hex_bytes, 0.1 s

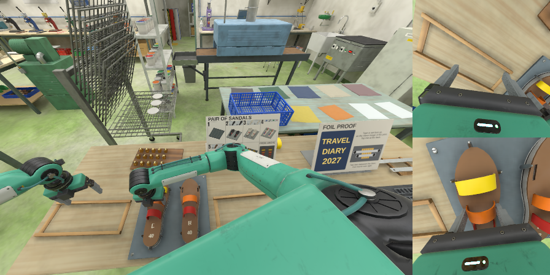R -231 665 226, 0 100 -1, 100 0 7, 66. L -517 595 227, 0 100 0, 91 0 41, 105. Base. Head -23 46. Camera 1524, 0 72 70, 100 0 0

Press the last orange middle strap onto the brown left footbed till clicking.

7FD8037FE8008008007AC7FC8027FD8008008000BC800800800800800
